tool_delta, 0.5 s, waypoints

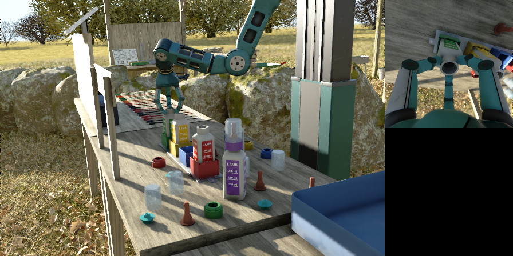R -102 297 1395, 3 100 -3, 10 -4 -99, 34, tips 0 -26 152, 23 13 152, -21 12 151. Base. Camera 1250, -1 26 97, 100 5 0

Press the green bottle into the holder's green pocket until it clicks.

R498532457501500481521t500490501i509505501m490505501 B500500501
